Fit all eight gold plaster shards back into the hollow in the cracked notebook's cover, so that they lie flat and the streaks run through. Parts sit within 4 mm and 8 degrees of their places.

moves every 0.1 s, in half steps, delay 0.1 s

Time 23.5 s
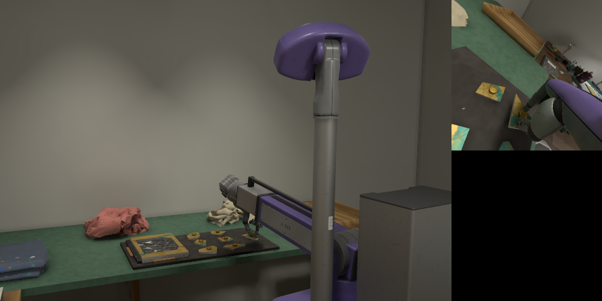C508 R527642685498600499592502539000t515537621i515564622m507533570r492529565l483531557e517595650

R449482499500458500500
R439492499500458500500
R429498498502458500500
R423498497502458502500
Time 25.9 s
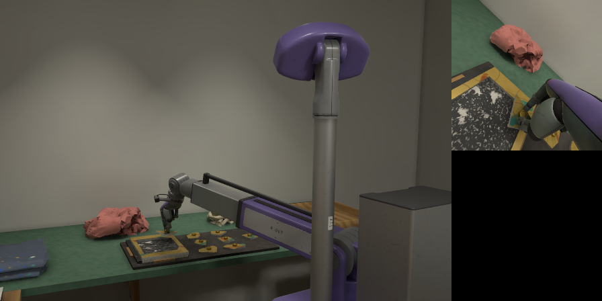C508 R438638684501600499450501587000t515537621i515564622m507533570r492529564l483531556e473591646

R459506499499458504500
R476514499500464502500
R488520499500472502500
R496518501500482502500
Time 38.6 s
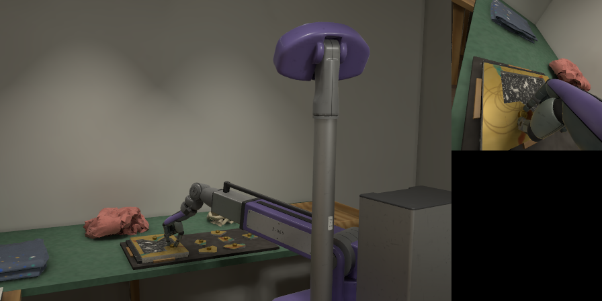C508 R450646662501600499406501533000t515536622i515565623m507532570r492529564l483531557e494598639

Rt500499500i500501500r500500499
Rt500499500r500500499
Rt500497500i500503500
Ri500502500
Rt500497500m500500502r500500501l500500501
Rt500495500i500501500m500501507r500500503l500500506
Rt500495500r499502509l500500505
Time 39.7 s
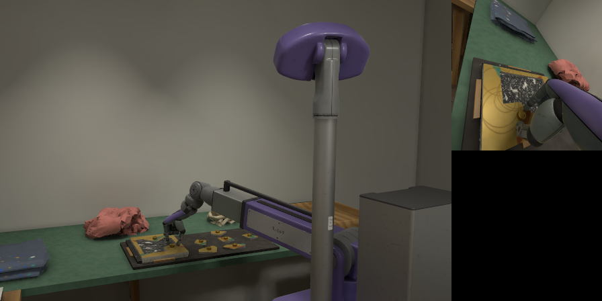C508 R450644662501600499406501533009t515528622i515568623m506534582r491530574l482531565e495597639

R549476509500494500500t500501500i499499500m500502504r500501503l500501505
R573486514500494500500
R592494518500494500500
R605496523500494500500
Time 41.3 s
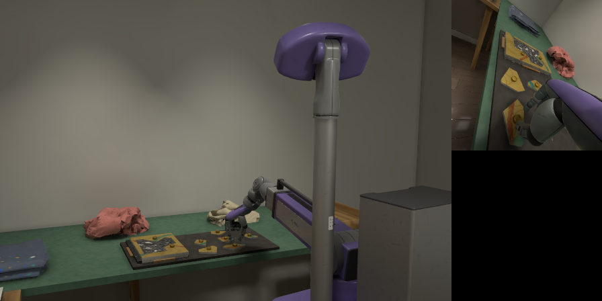C508 R509644674502600500402502520008t515529622i515566623m506537587r491531578l482532570e545597649

hold
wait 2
R500500498
hold
R498502498
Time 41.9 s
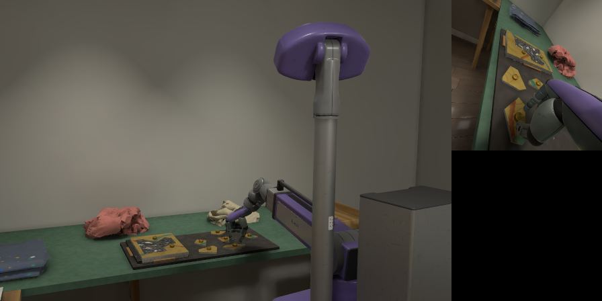C508 R509645675502600500402502520008t515529622i515566623m506537587r491531578l482532570e545598649

hold
R500500500
hold
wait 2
R502506498
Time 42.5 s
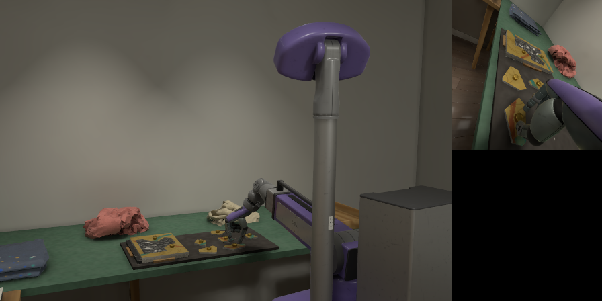C508 R509646675502600500402502520008t515529622i515566623m506537587r491531578l482532570e545599649

R502514498500500502500
R502518498
R502514500t500501501i500498500
R502510500t500504500i501495499
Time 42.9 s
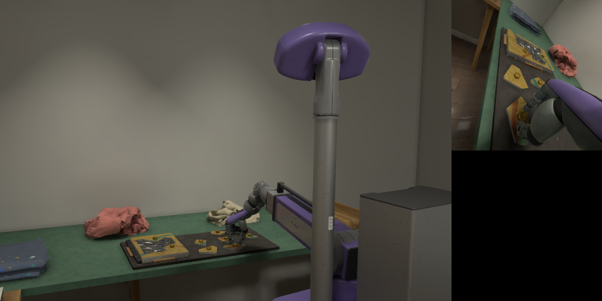C508 R509648674501600500402501520008t515529622i515566623m506537587r491531578l482532570e545601649

Rt500505500
Rt500505500i500499500
Rt500505500i499505501
Rt500505500
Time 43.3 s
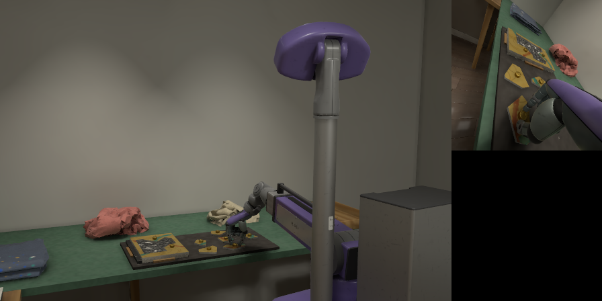C508 R509649674501600500402502520004t515532622i515566623m506537587r491531578l482532570e545601649

Rt500505499
R500504500t500506499
Rt500506499
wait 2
Rt501503498i501494499m500499500r500500499
Rt501507497i501489498m500498496r500499496l501500498
Rt502509496i502489498l502499496
R500500500t501509497m500498496r500499496
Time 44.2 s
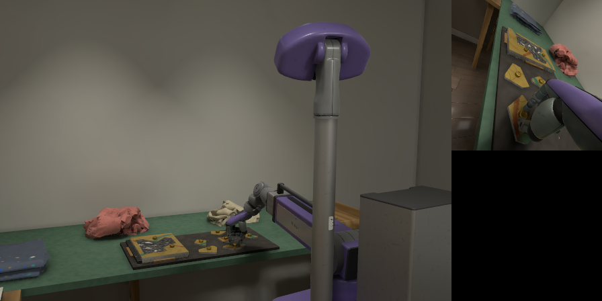C508 R509649674502600500402502520000t515536621i515564622m506535584r491531576l483531568e545602649

R500496500m501498496r500499496l502499496
R500490500m501498496r500499496l501499496
R500478500m500499496r500499496l501499496
R502468498t501506498i500496499m500499496r500499496l501500497
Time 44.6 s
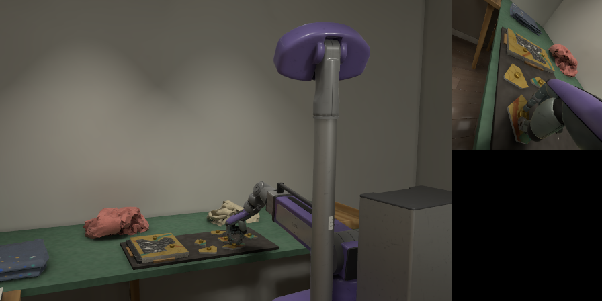C508 R509648675501600500402501520000t515537621i516564622m507533580r492530572l484530563e545600649

R502474498t501503499i500498500m500499496r500499496
Rm500500497l500501500
Rm500500499r500500498l500501501
Rt500503499m500501501l500501502
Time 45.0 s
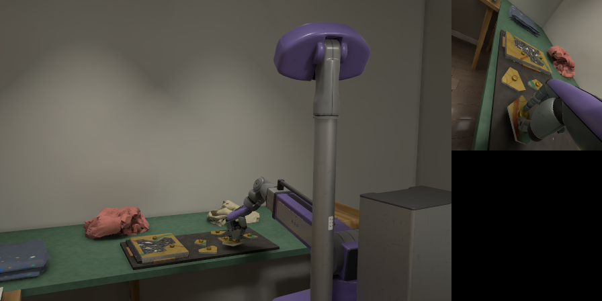C508 R509644674501600500402501520000t515537621i516566623m507533576r492529570l484530561e546598649

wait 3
R502498500
hold
hold
R494486501500504500500
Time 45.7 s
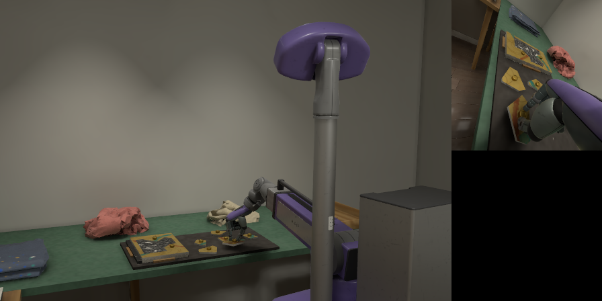C508 R509645675501600500402501520000t515536621i516565623m507534577r492529570l483531561e546598650

R484474500500510500500
R467466501500516500500
R451470499500518500500
R430478501500518502500
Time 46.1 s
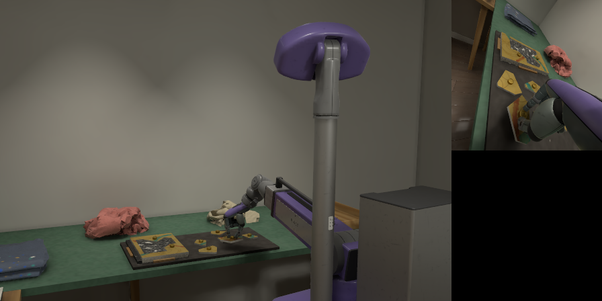C508 R506641675501600499403502525000t515536621i516565623m507534577r492529570l483531561e543595649

R416490500502520502500
R402496501502520502500
R391498500502520502500t500505499i500495499m500500501r500500499l500500502
R385498501500518502500i500494499m500499500r500500498l500500501
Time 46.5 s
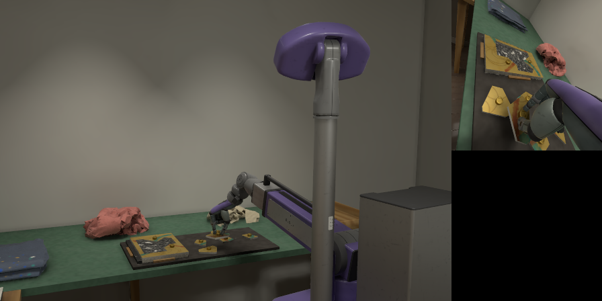C508 R488638675501600499408501539000t515536621i516565623m507534577r492529570l483531561e525592647

R383500501500520502500t501507498i501493499m500500498r500500497l501500500
R383500503502520502500t501508497i501492498m500499496l501500498
R383498503502520502500t501509497r500499496l501500497
R383496503502520502500i501491498m500499496r500499496
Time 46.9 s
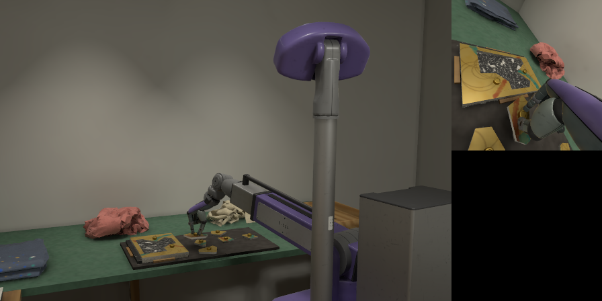C508 R466639676500600499414501551000t515537622i515564622m507533575r492529568l483531560e504592646

R383496501502520502500m500500496r500500496l500500498
R383498501502520502500
R385498501502520502500
R395498501502520502500
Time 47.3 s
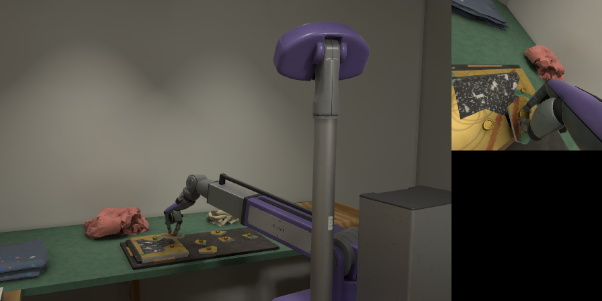C508 R446638676500600499420500560000t515537622i515564622m507533571r492529565l483531558e488592645

R407500502502518502500
R430504501502518502500m500500499r499500498l501500500
R449510501502518502500t501508497i501493499
R471516500502516502500t501507498i501494499m500500501l501500501
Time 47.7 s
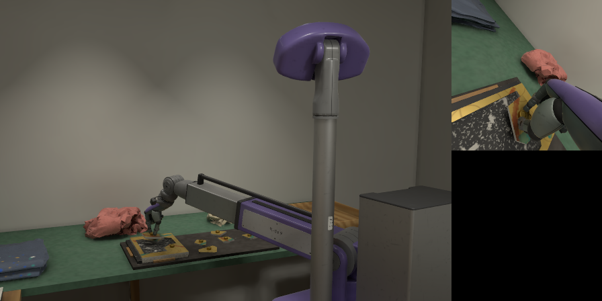C508 R426639677499600500430500571000t515537622i515564622m507533570r492529565l483531557e467593644

R485520501502512500500t500503499i500497500m500500503r500501500l501500503
R496514499m500500505r500501502l501500504
Rm500500505r500501503l501500505
R502498498t500504498m500501504r499500503
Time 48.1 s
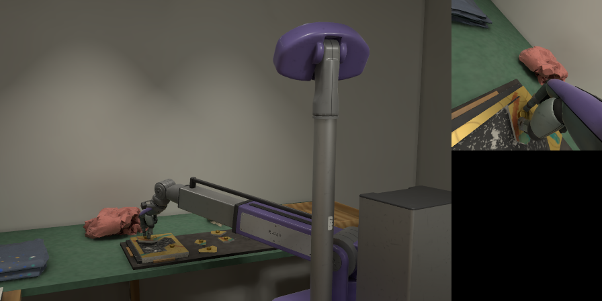C508 R422643677499600500435499576000t515536622i515565623m507533574r492529567l483530559e464596642

hold
Rm500501502l500501503
R502498500498500500500
R500500500497502497500
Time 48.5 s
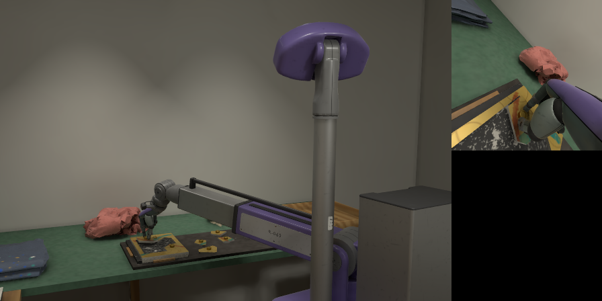C508 R422643677499600500435499576000t515536621i515565623m507534577r492529570l483531562e464596643

R500502500495502497500
R500504498
R502506498
R502506498
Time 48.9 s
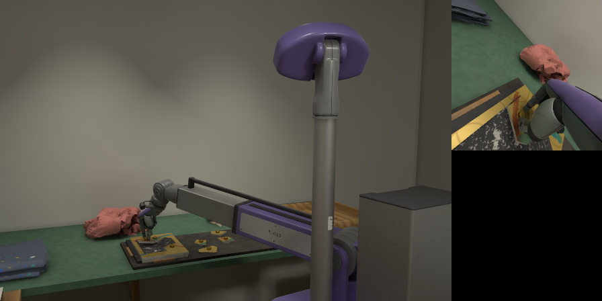C508 R422644677500600498435502576000t515536621i515565623m507534578r491529570l482531563e463596644

R500506500
hold
R500500502
R500498502
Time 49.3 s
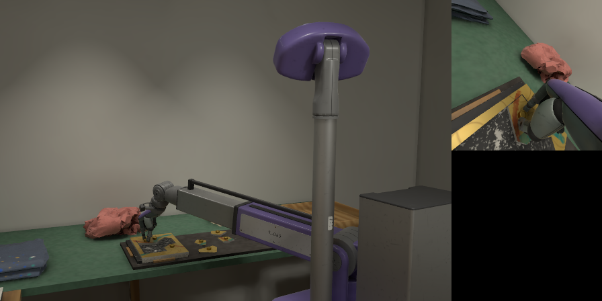C508 R422645677500600498435502576000t515536621i515565623m507534578r491529570l482531563e462597644

R497498503
R497498503
hold
hold
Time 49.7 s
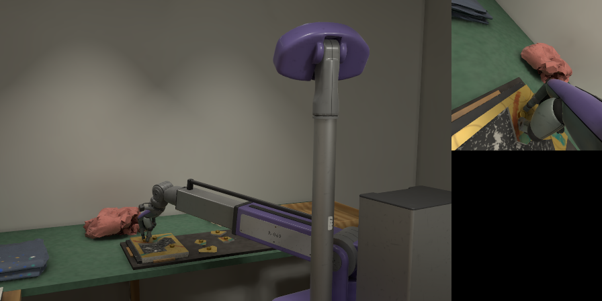C508 R421646677501600498435502576000t515536621i515565623m507534578r491529570l482531563e462597644

hold
hold
R502496500
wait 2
Rt500503500i500499500r500500499
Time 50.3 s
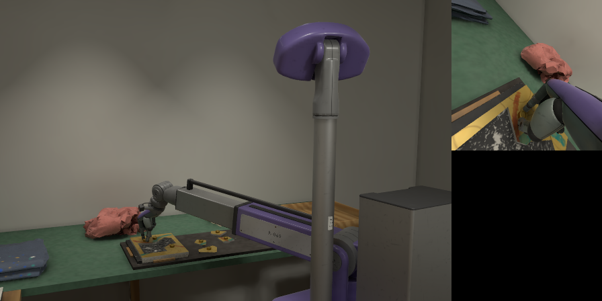C508 R421645678500600498435502576000t515536621i515564623m507534578r491529570l482531563e461597644

R502498500t500501500i500501500r500500501l501500500
Rt500499500r500500499l500500499
Ri500501500r500500499l499500500
Rt500499499i500501500r500500499l500500501
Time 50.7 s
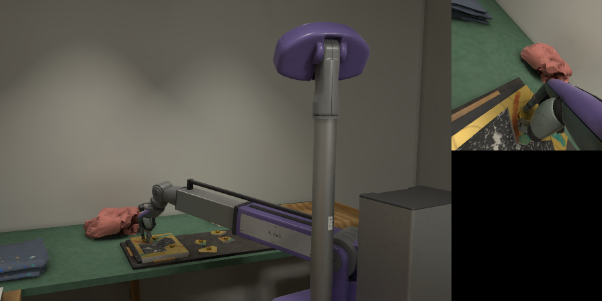C508 R421646678500600498435502576000t514534622i515565623m507534578r492530571l482531562e461597645

Ri500502500l500500501
Rt500496500i499505501
Ri499503500
Rt500495500m500500502r500500502l501500502
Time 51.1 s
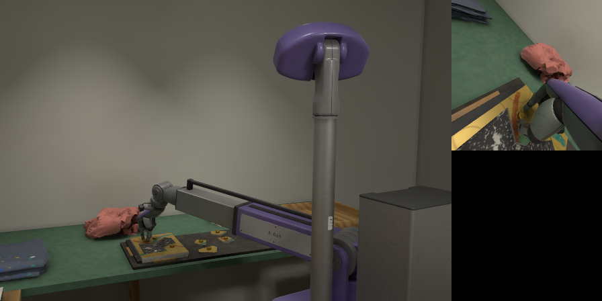C508 R421646678500600498435502576005t514531622i515569623m507534578r492530570l482531563e461597645

Rt500496500m500501505r500501503l501500504
Rm499501506l501500505
R504490499500496500500t501498500m499501505r500501503
R504478499500488500500m499501503r500501503
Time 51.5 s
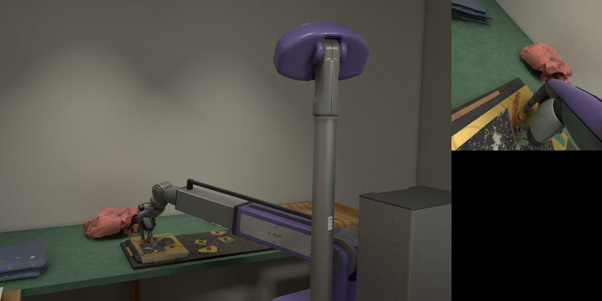C508 R421646678500600498435502576009t514528622i515569623m507535583r492530574l482531566e461597645

R512470501502480500500t500501500i500499500m500502503r500501504l500502504
R524470503502472500500i500498500
R546478506500468500500m500501502
R565486510500466500500t501504500i501498500m500499500r500500499l500500501
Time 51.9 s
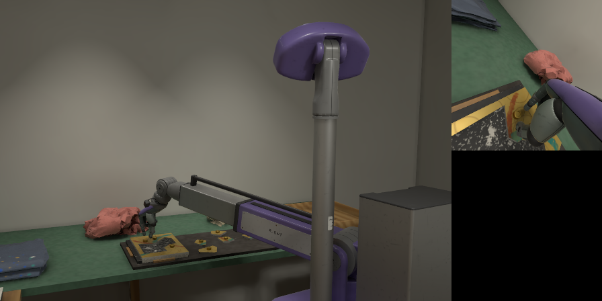C508 R424641678501600499425501566009t515528622i515568623m506537586r492532578l482532570e465594646

R583494512500464500500t500500501i500501500m500500501r500500499l500500501
R597498515500464500500t501500500i500501500
R607498518498466500500t500504499i500496500m500500499r500499498l501500499
R611498518498466500500t500499500i500501500m499500500r499500500l500501500
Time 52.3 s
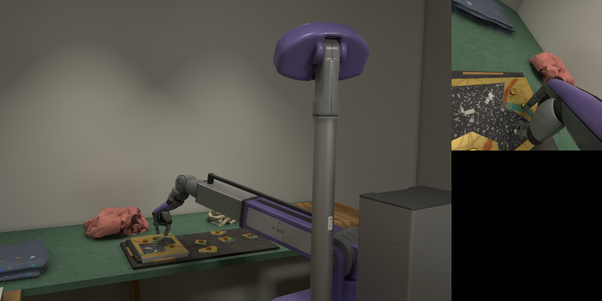C508 R442640681501600499410501545007t515530622i515567623m506536587r492532578l482532570e485593654

R609498518500466500500t500499500i500502500m499500500
R611498518500464500500i500501500m500500501
R603498517500466500500
R595498517498466500500l501500501
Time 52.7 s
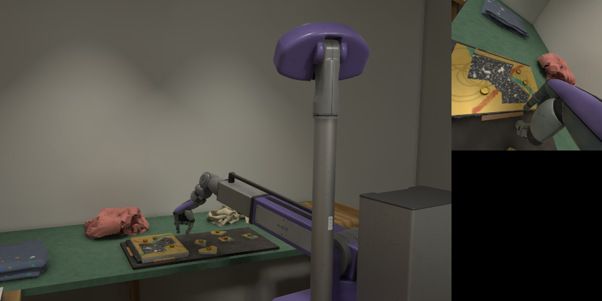C508 R462640684501600500403501523007t515529622i515567623m506536587r491532578l481533570e504593661

R577504513498466500500
R557512511498466498500
R539522507500470498500
R526526504500476500500
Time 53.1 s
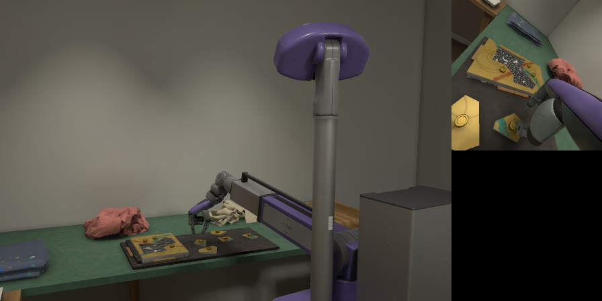C508 R474642686501600500400501501007t515529622i515566623m506536587r491532579l482532571e514595668

R514522501498484500500
hold
hold
hold
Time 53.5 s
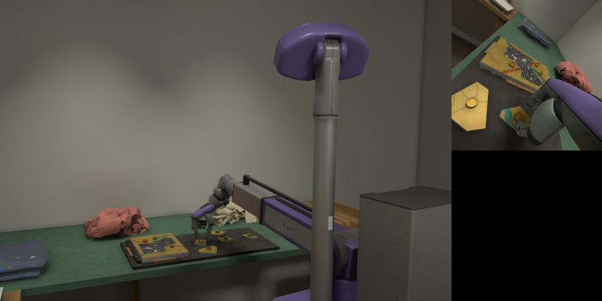C508 R476645687501600500400501494007t515529622i515566623m506536587r491532579l482532571e515598671

R500506498
R501516496502502500500
R501518496
R502514498t500501500i500501500
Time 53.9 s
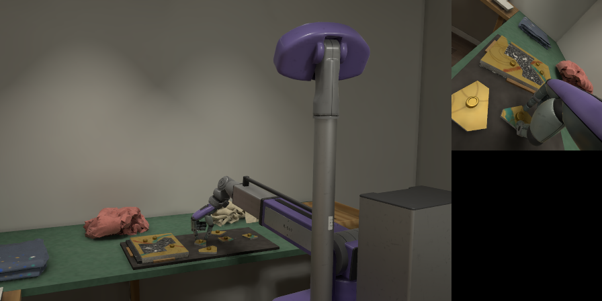C508 R475648686501600500400501495007t515529622i515566623m506536587r491532579l482532571e515599670

R502508500t500504500i500498500
R502504500
Rt500504500i500498500
R502500498t500504500i500497499
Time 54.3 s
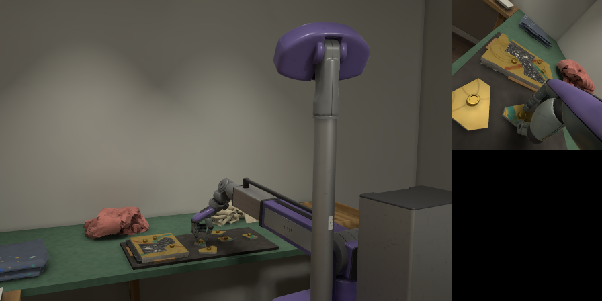C508 R475649686501600500400501495004t515532622i515565623m506536587r491532579l482532571e515601670

Ri501496499
Rt500504500i500502500
Rt500504500i500505501
Rt500504500i499506501
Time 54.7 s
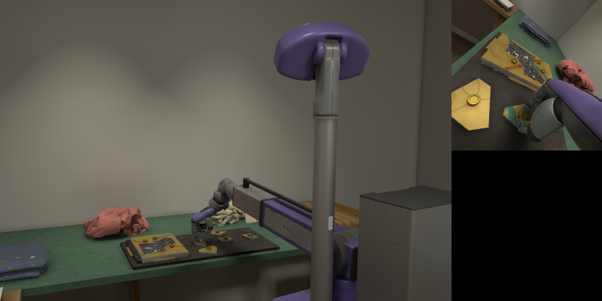C508 R476649686502600500400502495002t515534622i516565622m506536587r491532579l482532571e515601670

Rt500505500
Rt500505500
Rt500503500
Rt501505498i501492499m500500499r501499498l501500499
Rt501509496i501488498m500498496r501499496l501499497
Rt501510495i501487498l502499496
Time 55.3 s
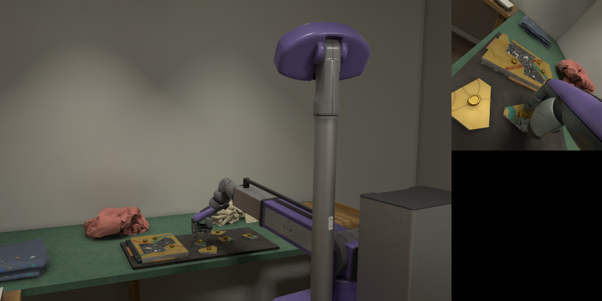C508 R476649686502600500400502495001t515536623i515569623m506536587r491532578l482532570e515601670

R500496500i501491498m500498496r500499496l502499496
R500490500m500498496r500499496l502500496
R500476498t501508497i501494499m500498496r500499496l501499496
R502468498t500505499i500498500m501499496r500499496l501499496
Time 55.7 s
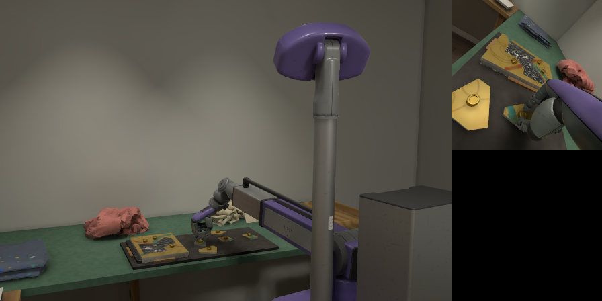C508 R475649686502600500400502495000t515537621i515564622m506534582r492530574l483531565e515600670

R502474498t500504499i500499500m501499496r500499496l500500497
Rm500500497r500499496l500501499
R502496498r500500498l500501501
Rm500501500
